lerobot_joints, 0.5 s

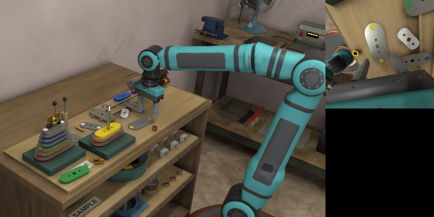R joints -16 -15 119 0 76 105, 482 119 52, 0 0 -100, 100 1 0, 61. Camera -362 1136 772, 53 -71 -47, -76 -64 10
{"j1.pos": -15.7, "j2.pos": -14.7, "j3.pos": 118.9, "j4.pos": 0.1, "j5.pos": 75.6, "j6.pos": 105.1, "grip.pos": 56}

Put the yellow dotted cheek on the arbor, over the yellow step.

{"j1.pos": -15.6, "j2.pos": -14.2, "j3.pos": 121.3, "j4.pos": 0.1, "j5.pos": 72.7, "j6.pos": 105.0, "grip.pos": 56}
